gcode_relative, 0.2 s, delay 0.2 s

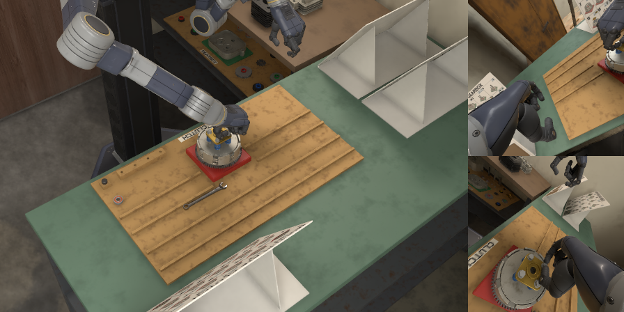R 464 -10 109, 0 3 -100, -3 100 3, 0, tips 18 35 106, 20 56 109, 7 44 66, -10 40 59, -21 39 54. L 362 259 202, 0 0 -100, -100 0 0, 24, tips 16 -20 106, 16 -74 108, 6 -44 74, -10 -40 66, -22 -39 59. Base. Camera 1306 -699 1303, -49 42 -76, 61 79 3

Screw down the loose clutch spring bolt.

T1 G91 G1 X-0.7 Y-0.5 Z-0.1 A0.0 B0.1 C-14.8 S0.0
T1 M100 (middle) 0.0 0.0 -1.5
T1 M100 (ring) 0.1 0.2 -1.1
T2 G91 G1 X0.0 Y0.0 Z0.0 A0.0 B0.0 C0.0 S24.4
